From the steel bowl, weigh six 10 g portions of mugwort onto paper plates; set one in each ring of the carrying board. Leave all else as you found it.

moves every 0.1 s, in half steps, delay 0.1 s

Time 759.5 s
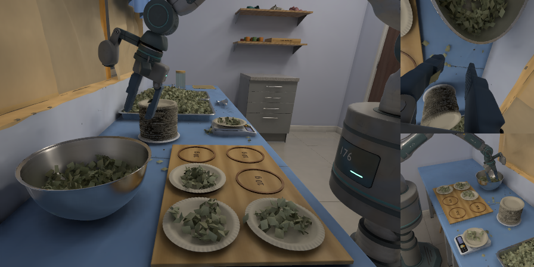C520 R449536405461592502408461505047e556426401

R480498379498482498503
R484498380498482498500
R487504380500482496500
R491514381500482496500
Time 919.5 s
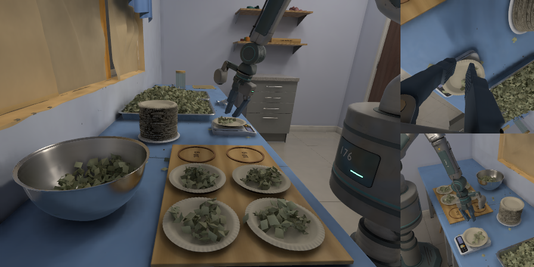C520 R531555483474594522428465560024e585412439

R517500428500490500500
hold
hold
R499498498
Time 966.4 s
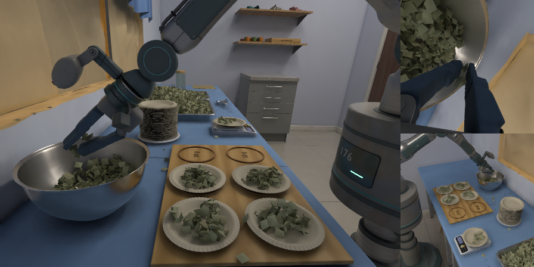C520 R432543361425566489437425481012e550437380

R497478507485510514500
hold
hold
hold
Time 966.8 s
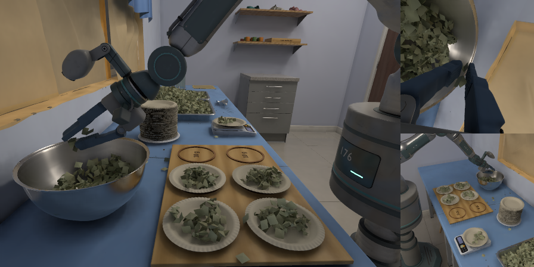C520 R431540362420559488442419492012e551436381

hold
hold
hold
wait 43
R519518466
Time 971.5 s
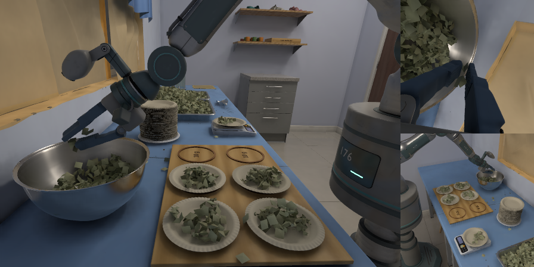C520 R431540362420559488442419491012e551436381

R532536448
R520534513
R497512594
R498500544
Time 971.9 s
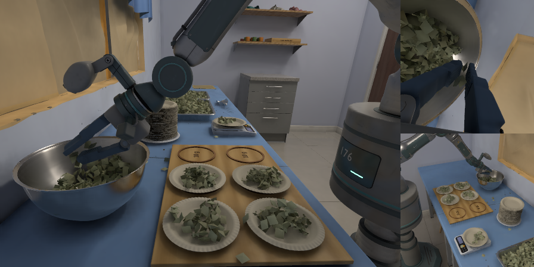C520 R435545357420559488442419491013e550438378

R513498437
R508496459
R490492569
R479476576
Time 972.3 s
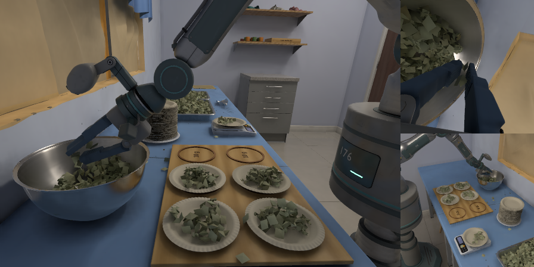C520 R435546358420559488442419491012e550438378

R483460490
R494464441
R499480467
hold
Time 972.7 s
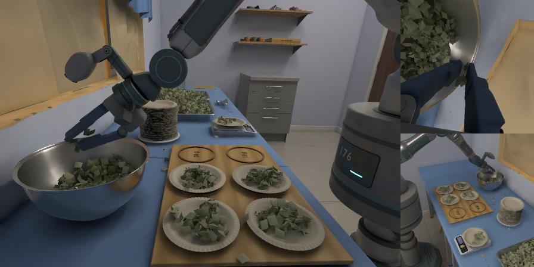C520 R431540362420559488442419491012e551436381

hold
hold
hold
hold
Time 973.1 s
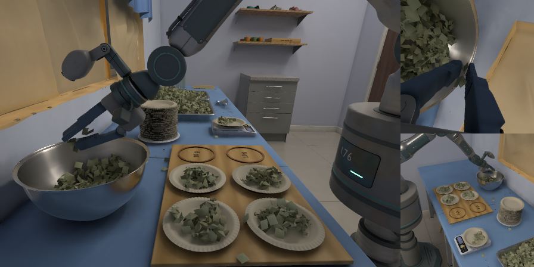C520 R431540362420559488442419491012e551436381

R505494511500502500500
R507492525500504500500
R508486545500506500500
R510484562500508500500
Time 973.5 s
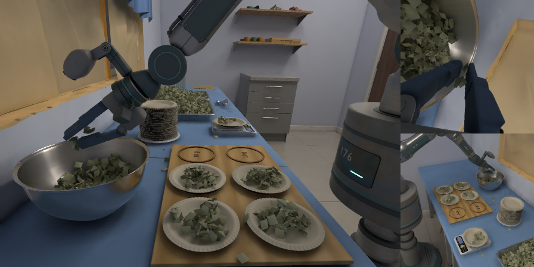C520 R431540364420559489442419492012e551435382

R513478580500510500500
R519476592500512500500
R522472598500514500500
R524474598500514500500
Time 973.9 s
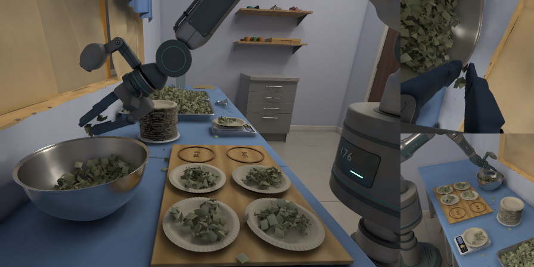C520 R434536379419559494441419496012e553431388

R524472595500514500500
R526474596500514500500
R531476596502514500500
R533478595502514500500
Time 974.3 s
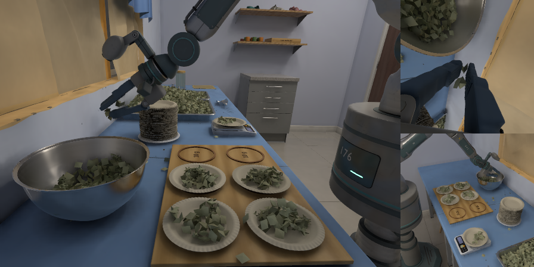C520 R438531398419559502441419502012e557425396

R537482592500514500500
R539486593500516500500
R542490594500516500500
R542492591502516500500
